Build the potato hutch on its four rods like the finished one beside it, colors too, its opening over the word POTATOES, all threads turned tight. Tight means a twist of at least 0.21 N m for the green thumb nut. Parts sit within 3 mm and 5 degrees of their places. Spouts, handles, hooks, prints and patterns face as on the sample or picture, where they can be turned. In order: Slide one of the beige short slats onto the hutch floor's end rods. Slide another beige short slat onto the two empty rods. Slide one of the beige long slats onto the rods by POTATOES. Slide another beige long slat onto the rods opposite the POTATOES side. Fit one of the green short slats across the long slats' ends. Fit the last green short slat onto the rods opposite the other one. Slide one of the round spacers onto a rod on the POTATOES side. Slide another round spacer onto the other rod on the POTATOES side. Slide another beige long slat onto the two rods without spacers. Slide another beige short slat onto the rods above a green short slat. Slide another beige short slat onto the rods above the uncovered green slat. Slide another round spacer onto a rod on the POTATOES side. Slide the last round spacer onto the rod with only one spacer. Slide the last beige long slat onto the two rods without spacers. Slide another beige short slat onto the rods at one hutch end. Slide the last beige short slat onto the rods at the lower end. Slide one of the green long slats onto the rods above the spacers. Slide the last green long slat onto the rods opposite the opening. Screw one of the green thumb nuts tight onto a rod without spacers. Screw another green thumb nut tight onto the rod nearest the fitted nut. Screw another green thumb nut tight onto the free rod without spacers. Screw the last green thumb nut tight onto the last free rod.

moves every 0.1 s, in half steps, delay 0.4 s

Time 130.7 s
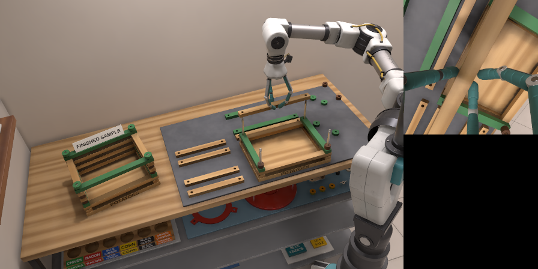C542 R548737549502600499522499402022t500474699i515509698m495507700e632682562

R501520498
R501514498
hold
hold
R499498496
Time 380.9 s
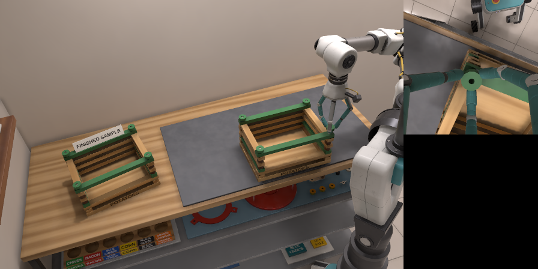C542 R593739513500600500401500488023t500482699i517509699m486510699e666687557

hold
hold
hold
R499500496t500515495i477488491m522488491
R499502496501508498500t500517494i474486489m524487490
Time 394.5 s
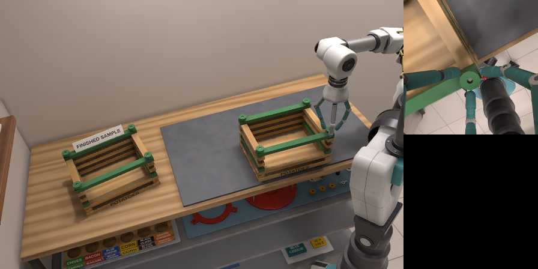C542 R593741513500600500578500437036t500476699i521512700m479512700e667684556

R501498496500358500500
R499496496500358500500
R499496496500356500500
R499498496500356500500
R501498496500356500500
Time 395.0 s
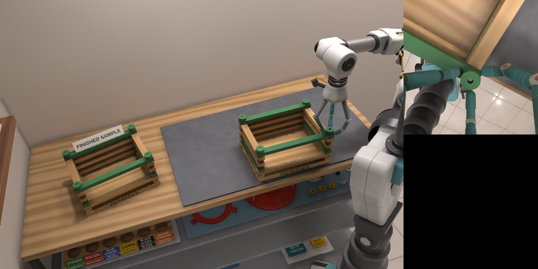C542 R592741513500600500594500534036t500476699i521512699m479512700e667685556

R499498497500356500500e514506496
R499498497500356500500
R499498497500358500500
R499498496500358500500
R499498496500358500500e514506496
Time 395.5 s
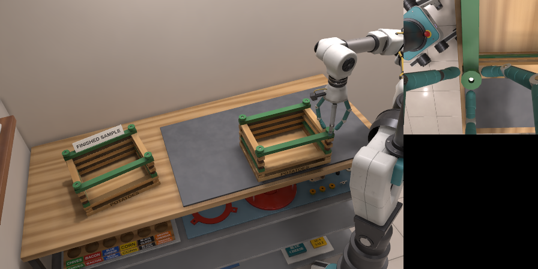C542 R593741513500600500519500598036t500476699i521512699m479512700e666686557

R499498496500356500500
R499498497500356500500
R501498498500356500500
R501498498500382500500
R501498496500426500500e513500494
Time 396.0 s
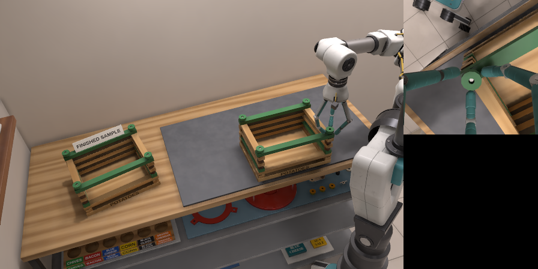C542 R592741513500600500425500567036t500476699i521512699m479512700e666687557

R499498496
hold
hold
hold
Rt500502500i498499500m503498500
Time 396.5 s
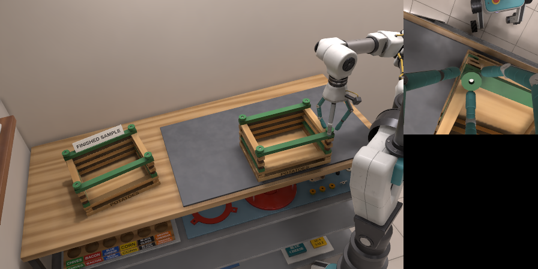C542 R593741513500600500402500483036t500476699i521512699m479512700e666689557

R499496496502504501500t500505500i496498500m505497500
hold
R499498497501506498500t500505500i496498500m505497500
R501498498501506498500t500505500i496498500m501500499
R501498496500514500500i500501500
R501498496500550500500t500506498i491495497m510493496
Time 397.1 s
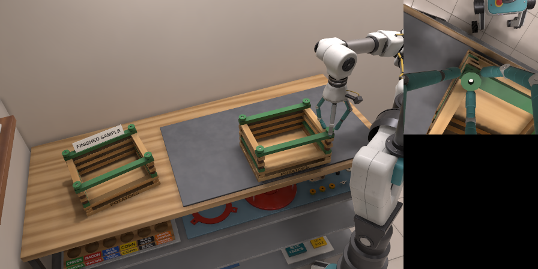C542 R592741513500600500402500479031t500478699i520511699m482511700e666688557

R499498496500592500500t500511495i483490493m519488493
R499498497500624500500t500513495i480489492m521486492
R499498497500638500500i480491493e517494493
R501498496502642501500i480493493m518487493
R501498496502644501500
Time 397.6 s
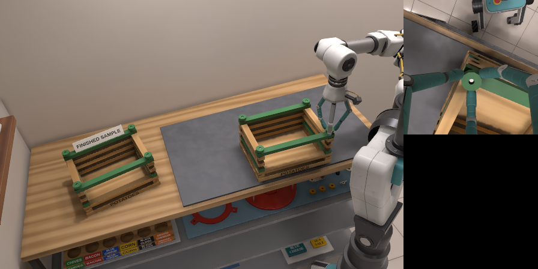C542 R593741513500600500401500489026t500483700i518510700m483511699e666688557

R499498497500644500500t500513496i478492493m519486493
R501498498500644500500t500515495i476491491m522485491e517494493
R501498498500644500500t500518494i473490490m524483489
R501498498500644500500t500519493i472490489m525483488
R501498498500644500500
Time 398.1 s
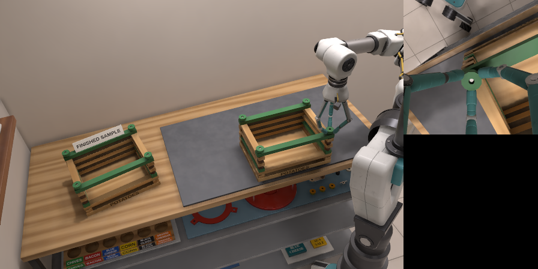C542 R592741513500600500433500575023t500483698i517508699m485510699e666687557

R501498496500644500500
R503498497500644500500e513494492
R503498497500644500500
R503498497500644500500
R503498497500644500500
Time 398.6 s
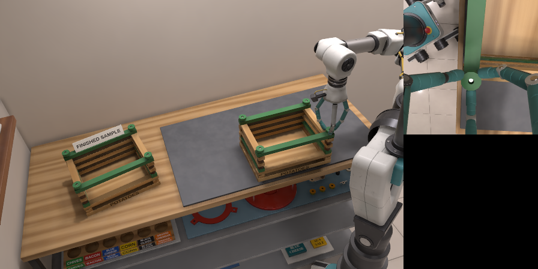C542 R592741513500600500530500595022t500483698i517508699m485509699e667686556

R503498497501644498500i472491490m525483489e512494496
R502498494501644498500
R502496494501644498500
R502498494500644500500
R502498494500644500500
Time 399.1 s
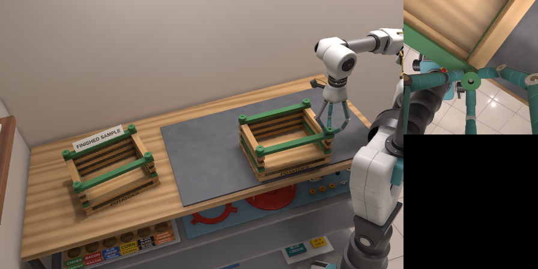C542 R592741513500600499597500522022t500483698i516508699m485509699e668685556

R502498494502642501500e512492496
R500498494500642500500
R500496494500644500500i475491490m528486489
R499498496500644500500t500517494i477492491m525487490
R499498496500644500500t500519494i475490490m528486489
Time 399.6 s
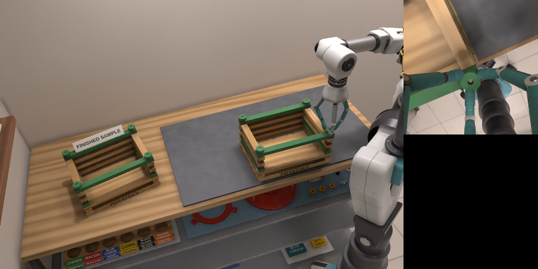C542 R592741513500600500569500427022t500483698i515508699m483508699e668684556

R499498496501644498500t500515495i478492492m524487491e510498497
R499498496500636500500t500512497i482494494m520489493
R499498496500598500500
R499498496500554500500m521489492
Rt500512496
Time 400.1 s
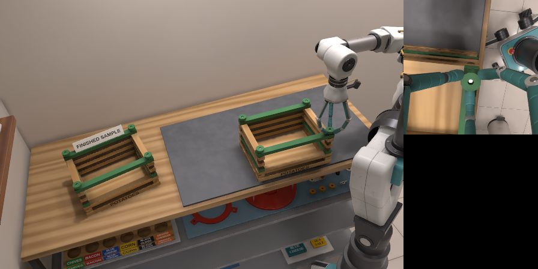C542 R593741513500600500473500404022t500483698i515509699m483509700e668683556

R499498497
hold
hold
R499498497500498500500t500506498i490497497m511494496
R499498497500496500500t500499500i499500500m500499500
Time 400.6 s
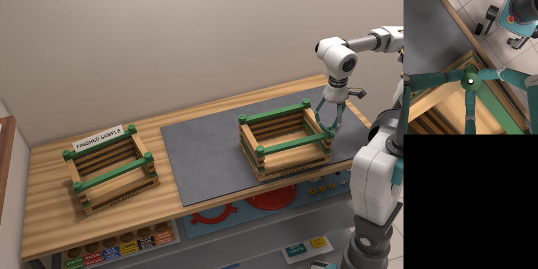C542 R593741513500600500421500439023t500483699i515509699m483509700e668682556

R499498497500492500500i501500500m499500500
R499498496500484500500t500499500i501501500m499501500
R499498496500446500500t500498500i501501500m499501500
R499498496500406500500t500497500i502501500m498502500e510502497
R499498497502374501500t500496500i503502500m497502500
R499498497502362501500
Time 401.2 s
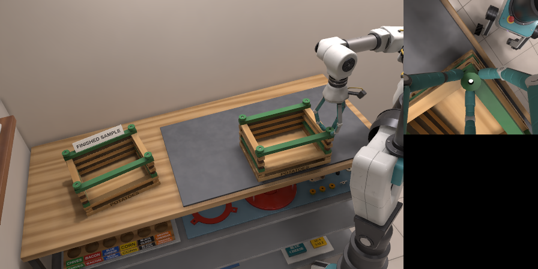C542 R593741513500600500422500438026t500481699i517510699m482509700e668682556

R501498496502358501500i502501500
R501498496501358498500
R501498496501356498500i501500500e510502497
R499498497500356500500
R499498497500356500500t500499500m501500499
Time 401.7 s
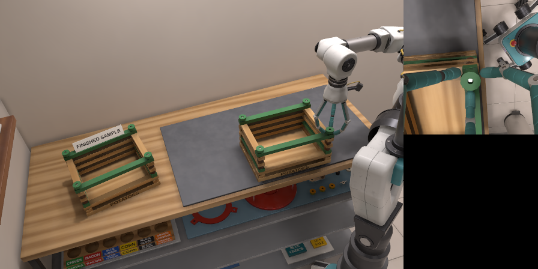C542 R592741513500600500474500403034t500477699i520512699m479511700e668683556

R499498496500358500500
R499498496500356500500
R499496497500356500500
R501498498500356500500e515502495
R501498498500358500500
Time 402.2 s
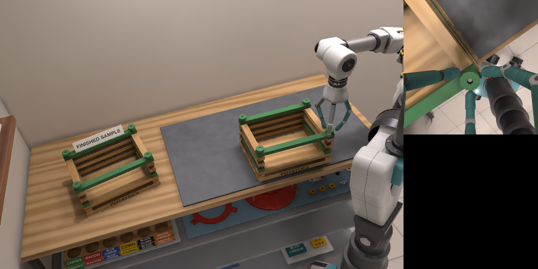C542 R592741513500600500570500429035t500476699i521512699m478512700e668684556

R499498496500358500500
R499498496500356500500
R499498496500356500500
R499498497500356500500
R499498497500356500500e512504496
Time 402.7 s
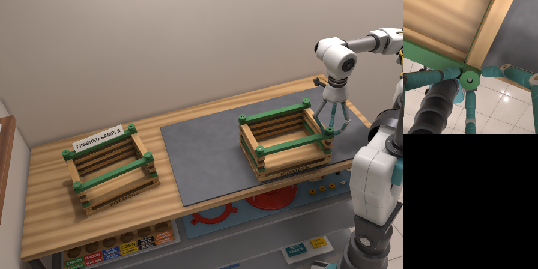C542 R593741513500600500597500524035t500476699i521512699m479512699e667685556

R499498497500356500500
R499496496500358500500
R501498496500358500500
R499498496500356500500
R499498496500356500500e512504496
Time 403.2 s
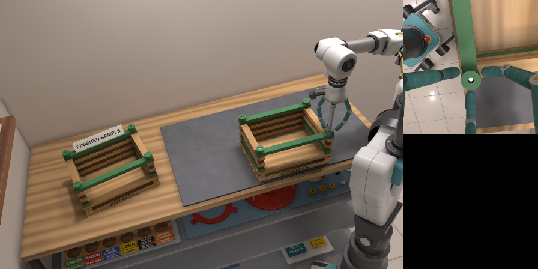C542 R592741513500600500529500596035t500476699i521512699m479512699e667686557

R499498496500356500500
R499498497500356500500
R499498497500356500500
R499498497501364498500
R499498496501404498500e509504499
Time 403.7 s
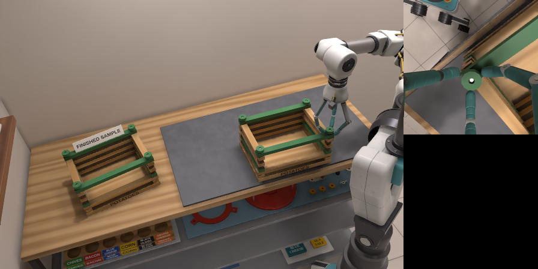C542 R593741513500600500433500574035t500476699i521512699m479512699e666687557

R501496496500448500500
hold
hold
R499498497
hold
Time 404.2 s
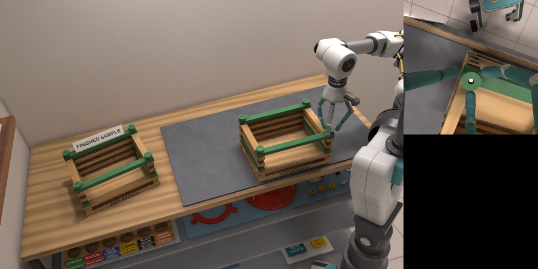C542 R592741513500600500401500487035t500476699i521512699m479512699e665689557

Rt500504500i496497500m504498500
R499498496500502500500
R499498496500504500500i496498500
R499498496500506500500t500504500i496498500m504498500
R501498496502506501500i496498500m500501500
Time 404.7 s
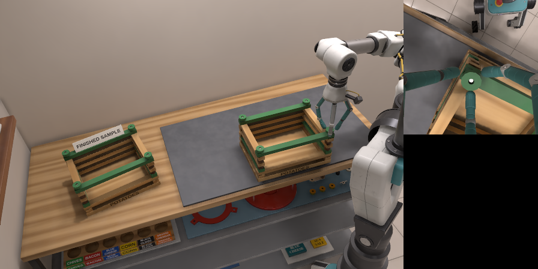C542 R592741513500600500402500478035t500476699i521512699m479512699e666688557

R501498496502506501500t500504501i499500500
R499498496501530498500t500505499i491495497m509495497
R499498497500572500500t500511496i483490493m518489493
R499498497500610500500t500512495i480489492m520487493
R499498497500632500500m518488493e517492493
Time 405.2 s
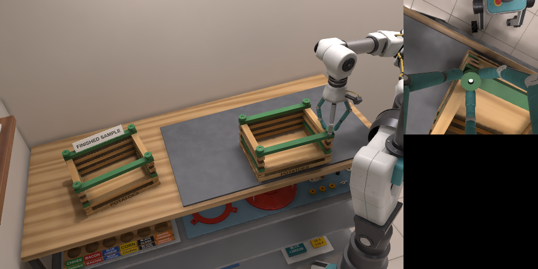C542 R592741513500600500402500481026t500481699i517509700m482510700e666688557

R499498496500640500500i480492493m516489494
R499498496500644500500
R501498496500644500500
R501498498500644500500
R501498498500644500500e513494492
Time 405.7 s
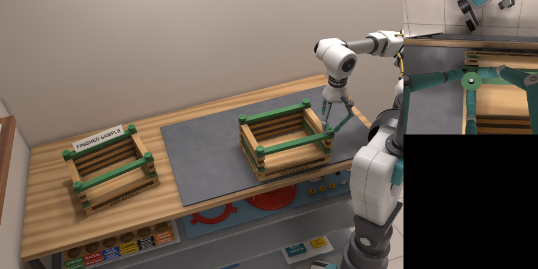C542 R592741513500600500405500533023t500482699i516508699m485510699e666688557

R501498498500644500500t500514495i477490491m519488493
R501498496500644500500t500516494i475489490m521487492
R501498496500644500500t500519493i472487488m524486490
R501498496500644500500e511496493
R501496496501644498500
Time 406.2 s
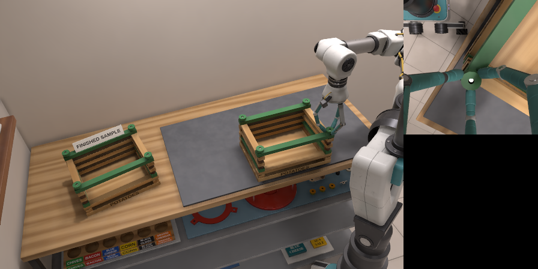C542 R592741513500600500480501598023t500482699i516508699m484509699e667687557

R501496496500644500500m523487490
R501498496500644500500e517494493
R501498496500642500500
R501498496500642500500
R501498496500644500500
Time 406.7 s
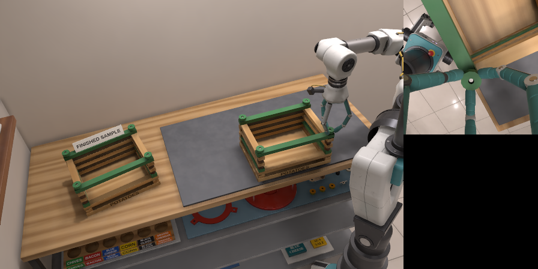C542 R592741513500600500574500567022t500482698i516508699m485508699e667686556

R501496496500644500500
R501496496500644500500e510494495
R501496496501644498500
R501496496500644500500
R501498496500644500500i473488489m525488490
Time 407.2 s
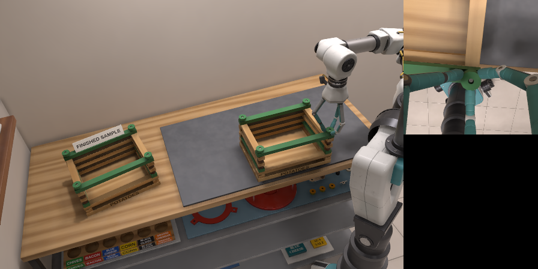C542 R592741513500600500596500471022t500482698i516508699m484508699e668685556

R502498494500644500500e515494495
R502496494500644500500t500512496i481492493m517493494
R502496494501642498500t500514496i478490492m520491493
R502498494500642500500t500516495i476488490m523490491
R499498496500618500500t500518494i473487489m526488490
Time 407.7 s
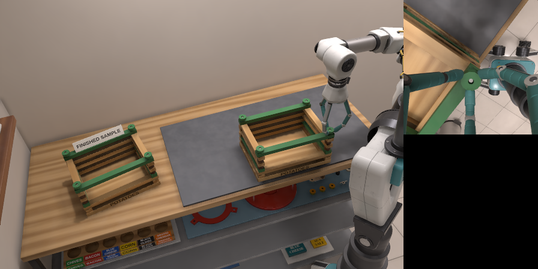C542 R592741513500600500524500403022t500482698i515508699m484508699e668684556

R499498496500576500500
hold
Rt500514495i477488491m522490492
Rt500511497i481491493m518493494
hold
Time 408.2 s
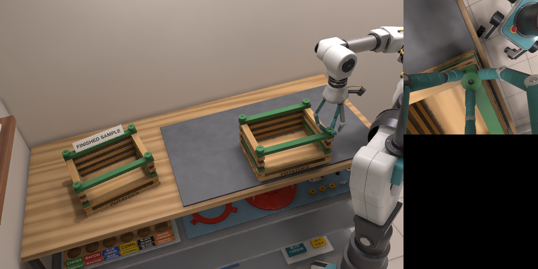C542 R592741513500600500431500428023t500483698i515509699m484509699e668683556

Rt500509498i485493495m514495496
R499496496500498500500t500503499i495498499m505498499
R499496496500496500500t500500499i501500500m499500500
R499498496500492500500t500499500i501501500
R499498496500484500500t500499500i501501500m499501500
R499498496500446500500t500498500i502501500m499501500
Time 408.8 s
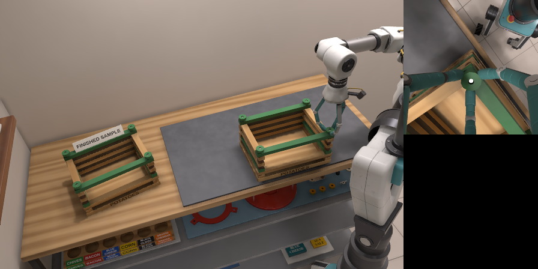C542 R592741513500600500421500439023t500482699i515509699m484509699e668683556

R501498496500406500500t500498500i502501500m498502500e512500496
R501498496502374501500
R501498498502362501500t500500499
R499498497502358501500t500499500i502501500m499501500
R499498497501358498500t500498501
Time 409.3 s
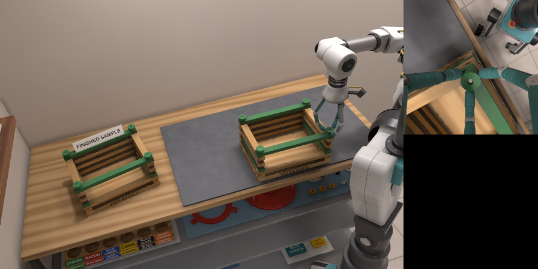C542 R592741513500600500433500426029t500479699i518510700m481510699e668683556

R499498497501358498500i502501500e511502498
R499498496500356500500m500501500
R499498496500356500500t500499500
R501498496500356500500
R499498497500358500500
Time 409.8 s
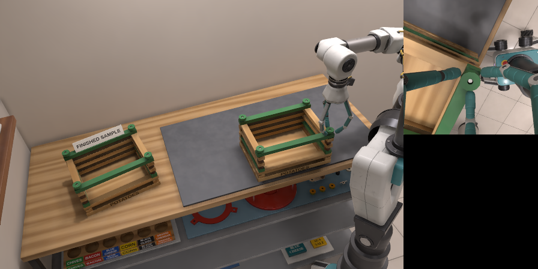C542 R592741513500600500525500403034t500477699i520512700m479511699e668684556

R499496497500358500500
R499496496500356500500
R499498496500356500500e514504496
R501498496500356500500
R501498498500356500500
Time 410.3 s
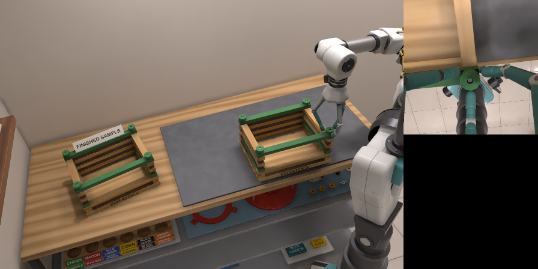C542 R592741513500600500596500472036t500475699i521512700m479512699e667684556

R501498498500356500500
R499498497500358500500
R499498497500358500500e512504496
R499498496500358500500
R499498496500356500500
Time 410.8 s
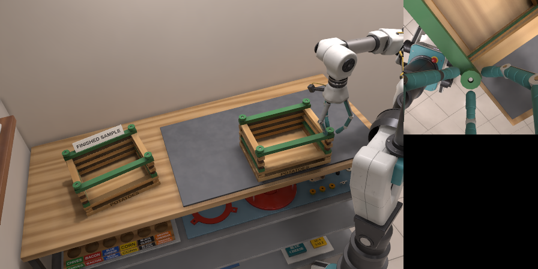C542 R593741513500600500573500569036t500475699i521512700m479512699e667685556

R499498496500356500500
R499498497500356500500e510502495
R499498496500356500500
R499496496500356500500
R499498496500356500500
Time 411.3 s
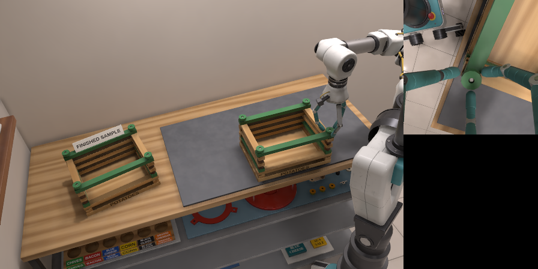C542 R593741513500600500479500598036t500475699i521512700m479512699e667687557

R499498497500358500500
R499498497500366500500
R501498496501402498500
Re508498496
hold
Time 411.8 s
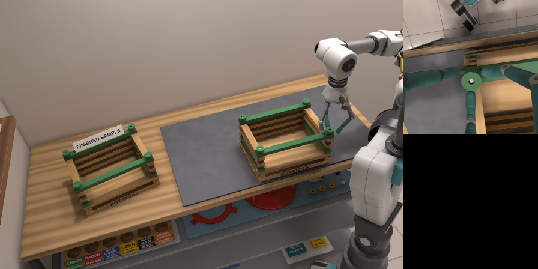C542 R592741513500600500405500531036t500475699i521512700m479512699e666688557

hold
hold
R499498497
Rt500504500i495497500m504497500
R499498497500502500500
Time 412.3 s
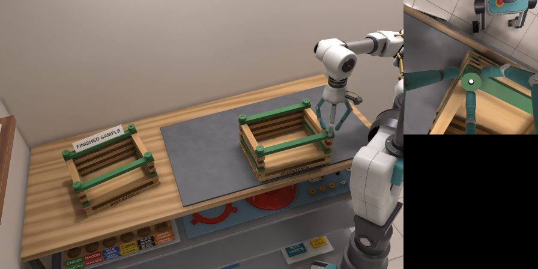C542 R593741513501600500402501479036t500475699i521512700m479512699e666688557

R499498496500504500500t500504500m504497500
R499498496500506500500t500504500i499500500m501500500
R501498496500506500500t500504501
R501498498500506500500t500504500
R501498498500530500500t500503499i494496498m506496498
R499498497500572500500t500510496i483490494m516490494
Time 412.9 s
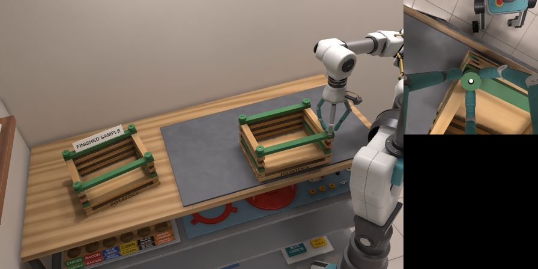C542 R592741513501600500402501480028t500480699i518510700m482510700e666688557

R499498497502610501500t500517493i474485489m525484489
R499498496502632501500t500519493i472486488m526483489e515494495
R499496496502640501500t500519493m524483489
R501496496500644500500
R501496496500644500500
